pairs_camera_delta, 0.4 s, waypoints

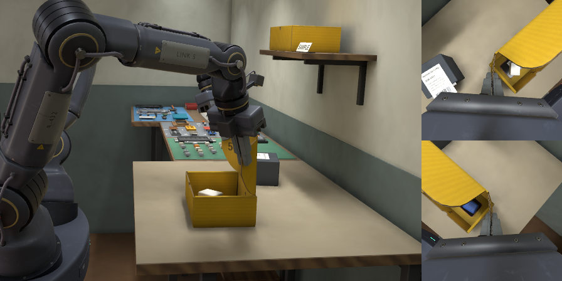R 72 38 1081, 21 86 47, 80 13 -59, 2. L 41 -13 1342, 28 96 -6, -63 14 -76, 2. Base. Camera 404, 3 -98 -19

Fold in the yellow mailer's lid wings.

R: position x=-10 y=-2 z=+10 rotation rx=-0.4 ry=+17.3 rz=+3.1 grip=-2 | L: position x=-8 y=+2 z=-12 rotation rx=+0.5 ry=-17.3 rz=-3.1 grip=-1 | base forward=+0 left=+0 turn_left=+0.0
